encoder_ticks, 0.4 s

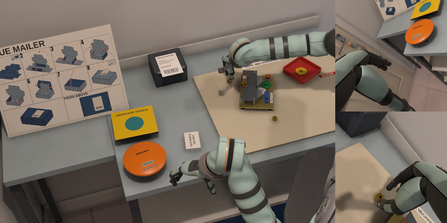R joints 24 57 -30 85 48 -85 103, 492 -477 44, 0 0 -100, 63 -78 0, 12, tips 13 22 104, 13 56 105, 6 37 62. L joints 19 -6 -19 131 43 -146 73, 391 102 194, 0 0 -100, -100 0 0, 81, tips 13 10 103, 18 -89 104, 3 -89 105. Torso joints 329. Base. Camera 83 775 1222, 33 -62 -71, -92 -39 -8
2318,2691,1711,3019,2596,1080,3217,12,13,22,104,13,56,105,6,37,62,2259,1982,1832,3540,2535,384,2882,81,13,10,103,18,-89,104,3,-89,105,329,0,0,2048

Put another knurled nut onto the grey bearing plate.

2315,2681,1705,3000,2575,1108,3212,13,13,22,104,13,57,105,6,37,62,2259,1982,1832,3540,2535,384,2882,81,13,10,103,18,-89,104,3,-89,105,329,0,0,2048
